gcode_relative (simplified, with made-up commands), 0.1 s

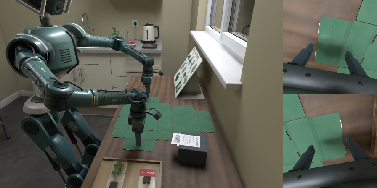R 509 -243 50, 1 9 -100, 1 -100 -9, 80. L 501 247 48, 0 -7 -100, -1 -100 7, 80. Base. Camera 619 -1022 618, -12 90 -41, 99 12 -2

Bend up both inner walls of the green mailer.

T1 G91 G1 X0.7 Y-0.1 Z-11.2
T2 G91 G1 X1.5 Y-0.2 Z-10.4 A-0.3 B0.3 C0.2 S80.0
